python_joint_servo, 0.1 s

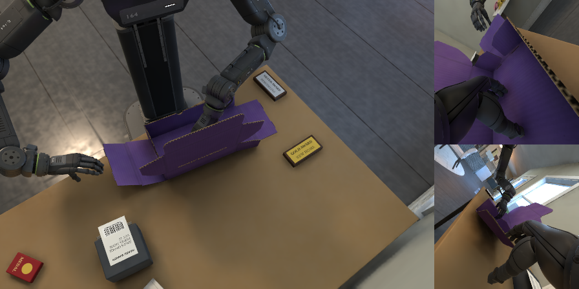R joints 16 67 -31 82 136 -65 -112, 450 -336 87, 29 38 -88, 3 91 41, 73, tips 13 -4 105, 18 82 106, 3 82 105, -10 81 102, -24 81 89. L joints 30 33 -60 108 38 -55 -13, 442 29 15, 20 6 -98, -35 94 -1, 69, tips 13 1 104, 17 -80 105, 3 -81 105, -11 -81 102, -23 -82 89. Torso joints 736. Base. Camera 970 -151 1038, -43 19 -88, 38 92 1
right.servo_j([0.272, 1.172, -0.538, 1.438, 2.380, -1.131, -1.956])
right.gripper.move(0.073)
right.move_thumb(0.013, -0.004, 0.105)
right.move_index(0.018, 0.082, 0.106)
right.move_middle(0.003, 0.082, 0.105)
right.move_ring(-0.010, 0.081, 0.102)
right.move_little(-0.024, 0.081, 0.089)
left.servo_j([0.524, 0.574, -1.046, 1.882, 0.666, -0.959, -0.232])
left.gripper.move(0.069)
left.move_thumb(0.013, 0.001, 0.104)
left.move_index(0.017, -0.080, 0.105)
left.move_middle(0.003, -0.081, 0.105)
left.move_ring(-0.011, -0.081, 0.102)
left.move_little(-0.023, -0.082, 0.089)
torso.move(0.736)
base.move(0.000, 0.000, 0.000)

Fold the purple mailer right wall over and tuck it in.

right.servo_j([0.281, 1.146, -0.545, 1.412, 2.379, -1.153, -1.961])
right.gripper.move(0.052)
right.move_thumb(0.013, 0.008, 0.105)
right.move_index(0.018, 0.072, 0.106)
right.move_middle(0.003, 0.070, 0.105)
right.move_ring(-0.010, 0.071, 0.102)
right.move_little(-0.023, 0.070, 0.092)
left.servo_j([0.521, 0.567, -1.053, 1.858, 0.661, -0.954, -0.238])
left.move_thumb(0.016, 0.000, 0.105)
left.move_index(0.019, -0.080, 0.106)
left.move_middle(0.004, -0.081, 0.105)
